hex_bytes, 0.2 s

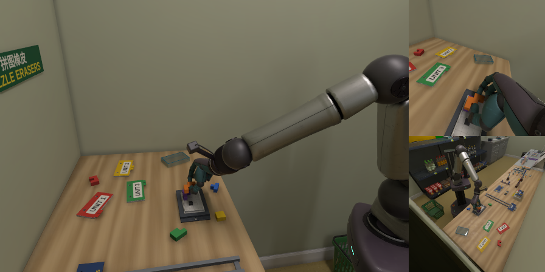R -27 466 658, -42 91 -3, -17 -5 98, 12, tips 17 28 107, 18 64 108, 6 45 63, -10 42 57, -22 41 51. Base. Camera 512, 2 41 91, 100 -4 0

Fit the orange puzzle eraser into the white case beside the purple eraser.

7A7817838800800800FFF800800800800800800800800800800800800800800800800800800
